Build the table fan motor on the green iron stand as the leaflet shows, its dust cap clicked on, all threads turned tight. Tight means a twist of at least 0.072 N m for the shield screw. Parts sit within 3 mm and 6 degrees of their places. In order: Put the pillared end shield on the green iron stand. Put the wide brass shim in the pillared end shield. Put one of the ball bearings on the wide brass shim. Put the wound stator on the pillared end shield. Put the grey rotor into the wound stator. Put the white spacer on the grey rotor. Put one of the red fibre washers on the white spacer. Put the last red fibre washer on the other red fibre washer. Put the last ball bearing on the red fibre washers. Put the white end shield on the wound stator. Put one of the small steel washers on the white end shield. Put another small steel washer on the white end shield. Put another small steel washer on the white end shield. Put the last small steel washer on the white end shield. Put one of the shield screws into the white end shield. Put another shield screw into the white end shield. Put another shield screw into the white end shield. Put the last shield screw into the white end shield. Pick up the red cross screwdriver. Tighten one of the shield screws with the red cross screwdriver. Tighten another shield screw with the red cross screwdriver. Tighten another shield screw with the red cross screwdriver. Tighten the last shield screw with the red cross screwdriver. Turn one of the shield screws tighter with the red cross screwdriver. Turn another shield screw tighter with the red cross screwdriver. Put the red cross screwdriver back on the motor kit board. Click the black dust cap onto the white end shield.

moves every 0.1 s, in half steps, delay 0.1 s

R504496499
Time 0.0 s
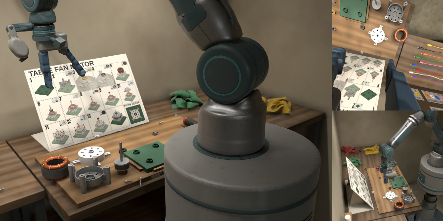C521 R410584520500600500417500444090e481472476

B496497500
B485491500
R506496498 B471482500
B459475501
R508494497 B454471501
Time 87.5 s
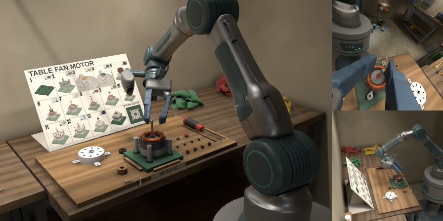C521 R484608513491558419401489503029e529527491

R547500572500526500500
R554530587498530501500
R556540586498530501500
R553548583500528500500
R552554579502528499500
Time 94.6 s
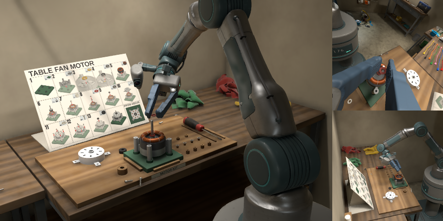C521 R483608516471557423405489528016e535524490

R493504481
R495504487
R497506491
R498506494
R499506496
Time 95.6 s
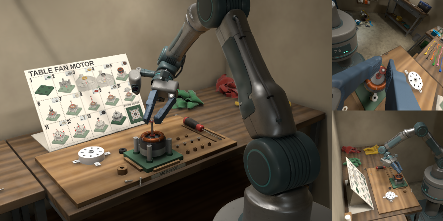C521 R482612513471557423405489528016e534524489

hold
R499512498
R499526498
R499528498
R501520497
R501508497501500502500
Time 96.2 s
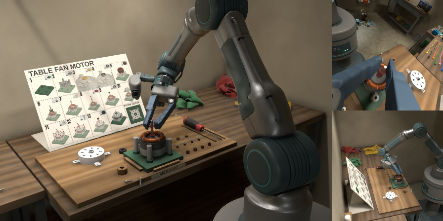C521 R482616513471557423405489528016e533525491

hold
R499498498500500500500
hold
hold
R501498497500500500508
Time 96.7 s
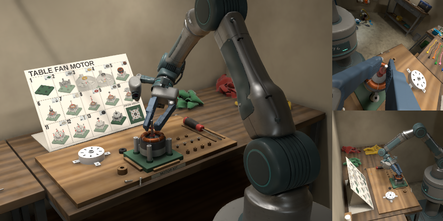C521 R482617513471557423405488527016e533526491

hold
hold
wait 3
R501478497
R503460501500502500510
R504446518504512499500
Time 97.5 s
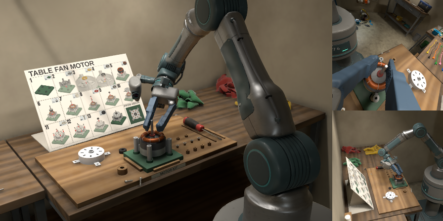C521 R482616513471557423405488528024e533525491

R505452538508526497500
R510474569513544495500
R513502589517558494500
R516520603518566491500
R516524605517568488500
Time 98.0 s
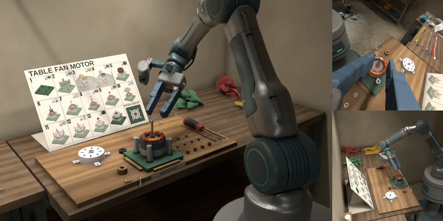C521 R484609525454564438415488552034e541520487

R516526605515568484500
R518526604515566484500
R520528603515566482500
R523530604512568481500
R521530605510568480500
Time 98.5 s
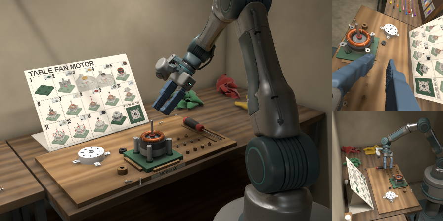C521 R488616552438576479455488588034e547518485

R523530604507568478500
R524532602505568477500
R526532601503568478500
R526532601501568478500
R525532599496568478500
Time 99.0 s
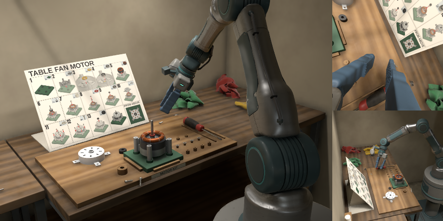C521 R494624578452587515509488599034e546520488

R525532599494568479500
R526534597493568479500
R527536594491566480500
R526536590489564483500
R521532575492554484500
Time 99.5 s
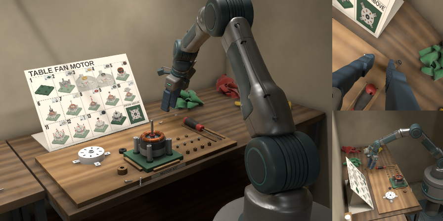C521 R501633603481594528560488579034e539533502

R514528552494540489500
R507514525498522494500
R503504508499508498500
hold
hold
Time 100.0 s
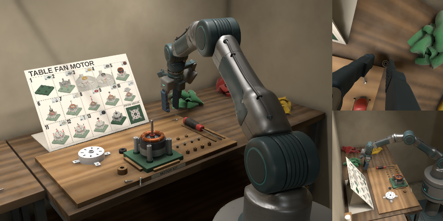C521 R504639616497597526580487559034e534547512

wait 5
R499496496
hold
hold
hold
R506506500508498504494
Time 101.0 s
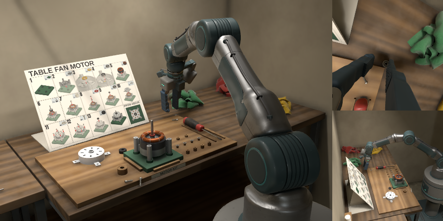C521 R504639616497597526579487559034e534547512

R512514504517498507492
R515516507520498508500
R509514507517498507500
R505516507
R501514504
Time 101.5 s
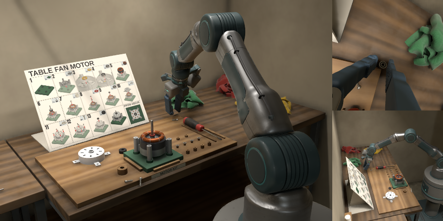C521 R506643617491592537579484559026e537543510

R499514504
R498512505
R499512503
R499508503
R500504500
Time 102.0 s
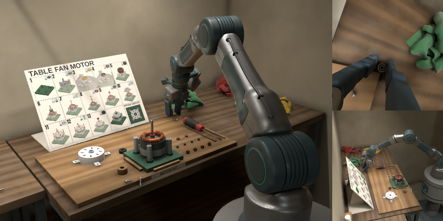C521 R506647619491592537579484559026e537545511

R500504500
hold
hold
R497498499504500499500
R496498499505500496491
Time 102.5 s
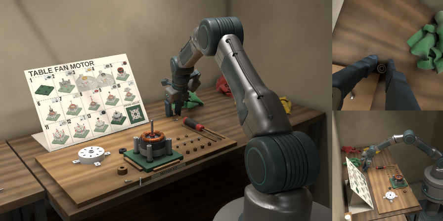C521 R506648619491592538579483559026e536546512

R496498499
hold
hold
R499494498
R499482496
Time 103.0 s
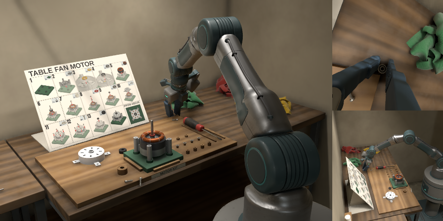C521 R506648620493592539579481559020e536546512

R497464491503494501497
R492450465505478502500
R484446438508460506500
R477448417510446511500
R474450410509440514500
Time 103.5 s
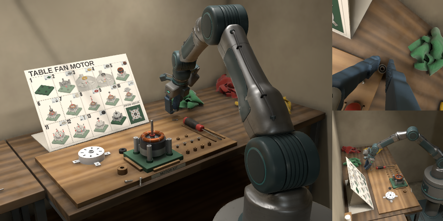C521 R503638612483590541567480571020e538537505

R473454408507438514500
R473456406507436514500
R472458404506436517500
R473458401504436518500
R473458401500434517500
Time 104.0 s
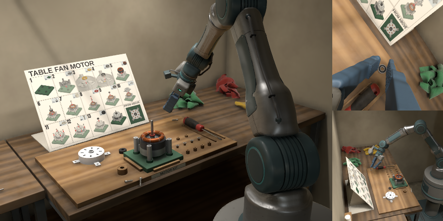C521 R497628589453583530524480595020e546523492

R475460401500434517500
R475460401498436518500
R475462396496436518500
R477462396493436517500
R480462397491436516500
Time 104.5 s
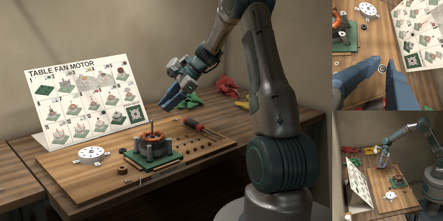C521 R491618564434575497474480594020e550519487

R480462397488434515500
R480464397488434515500
R482468398488434513500
R484468397485436512500
R487470398484436510500
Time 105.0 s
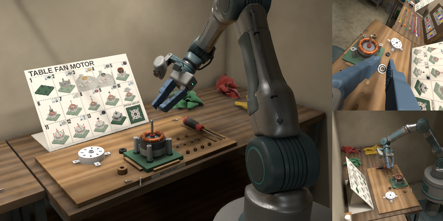C521 R486610539438565455430481569020e547519487

R486474403484438508500
R490484419485448505500
R493494439489462504500
R498500465492478503500
hold
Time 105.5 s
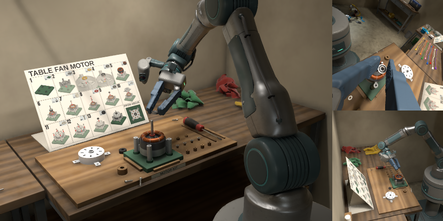C521 R484606520460556427408482536020e539522489

hold
hold
hold
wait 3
R497500492505500496500
R495504487508502493500
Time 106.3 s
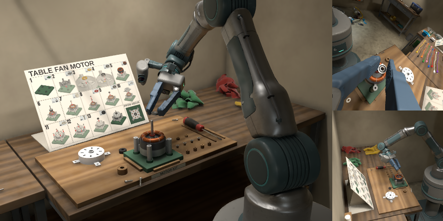C521 R484606519462556426408482534020e538523489

R493506481512502492500
R494508483512502492500
R492506484512502492500
R495506485509504490500
R495506487
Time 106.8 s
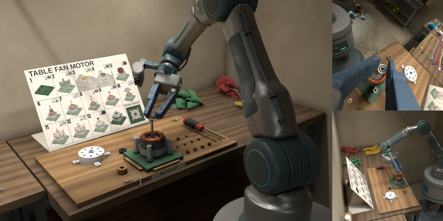C521 R482608515465564432407486534020e538519484

R497506492
R496506495
R496506495
R499506496
R501506497
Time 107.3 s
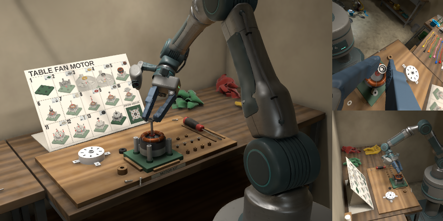C521 R481611514465566433407487535020e537518483

R502504499
hold
hold
hold
R499508498
R501520497
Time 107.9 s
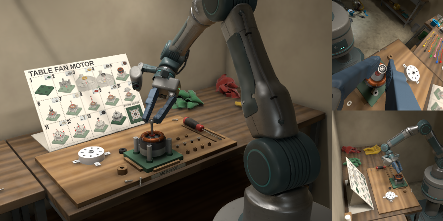C521 R481612514465566433407487535020e537519483

R501522497
R501516497
hold
hold
hold
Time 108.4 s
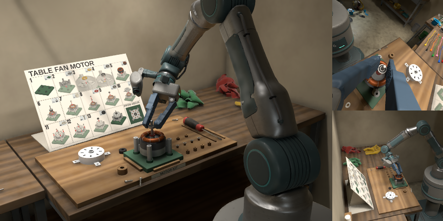C521 R481616514465566433407487535020e536520485

R500498500500500500505
hold
hold
R501498497
hold
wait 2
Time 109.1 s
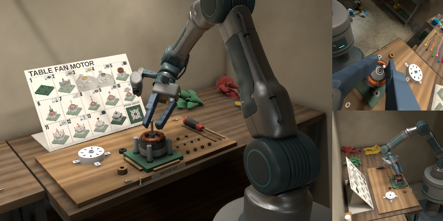C521 R481616514465566433407487535025e536520485

R501480497
R499458496502498499540
R492434494506490498540
R482426492509480497540
R467448491517464494540
R453482487524450491533
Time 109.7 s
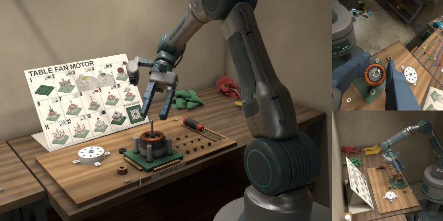C521 R479604513473569433404487526064e535517479

R442510487531442491500
R440520487532440495500
R443526489532440501500
R443530491531440504500
R442534491531442508500
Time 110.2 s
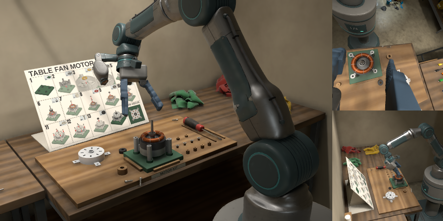C521 R466606511504585447403491478090e522521477

R440538492531442510500
R438542493530442513500
R438544493529440515500
R436546493526440520500
R436550493525442523500
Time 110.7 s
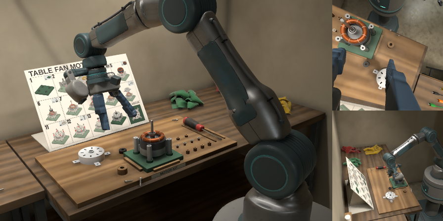C521 R449618509517596480432496426090e509523468

R435556491521442524500
R440562492518446526500
R453558493512458521500
R473548497507474514500
R489528498505488507500
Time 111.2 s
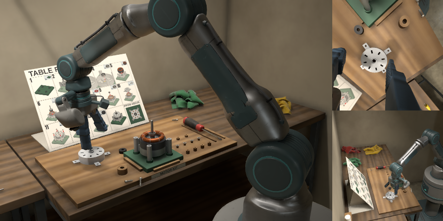C521 R435632507504600499469500405089e505524464

hold
hold
hold
hold
hold
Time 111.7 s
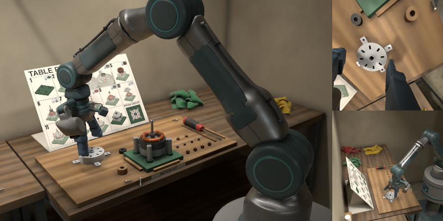C521 R433636507501600501474501403090e504525464

hold
R505498502
R507496502
hold
hold
R502498499
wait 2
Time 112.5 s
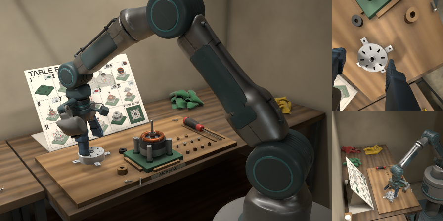C521 R433636507501600501474501403090e505525464

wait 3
R500518500499500503500
R498536501
R500540500
R500528500
R502516499501500502500
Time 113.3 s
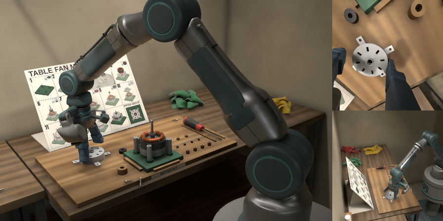C521 R433642507500600500474500403089e503527466

R502512499
hold
hold
hold
R502496499500500500482
hold
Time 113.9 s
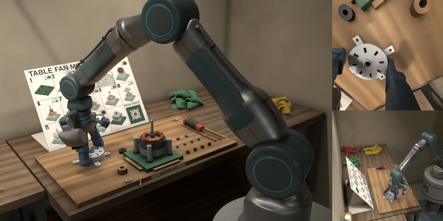C521 R433645507500600500474500403090e502528466

R502498499
hold
R502496499
R506482498498498501500
R512460498499496503500
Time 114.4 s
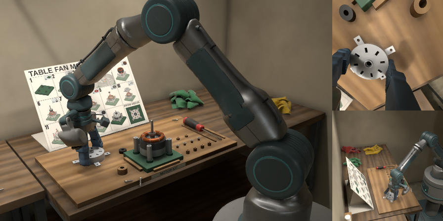C521 R433644507500600500474500403082e502528466

R532434501501488502500
R555418499502478499500
R575412501500468500500
R585414501499464498500
R592418501499462498500
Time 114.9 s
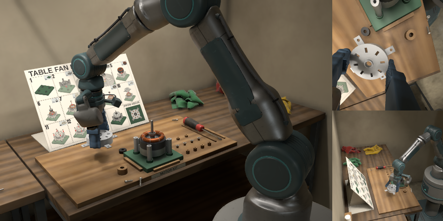C521 R446625508498600500495500400082e517516460

R596422500501460497500
R600426500501456497500
R604432501501456497500
R609438501501454497500
R611448501501452497500
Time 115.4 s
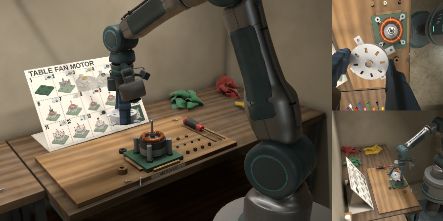C521 R471608508499600500532500405082e538506450

R611470501501452497500
R604496501499456498500
R572524500499470498500
R539538501501484497500
R511530500501494497500
